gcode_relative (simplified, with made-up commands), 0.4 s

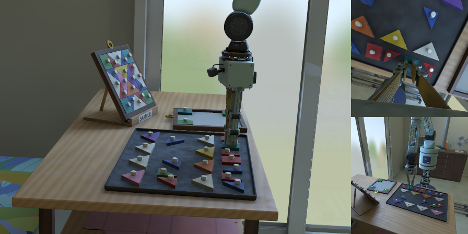R 757 -55 799, 0 0 -100, 19 -98 0, 13. Camera 863 1669 1293, 4 -97 -25, -100 -5 4

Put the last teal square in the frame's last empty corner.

G91 G1 X-0.1 Y-8.0 Z31.2 A0.0 B0.0 C0.0 S8.8
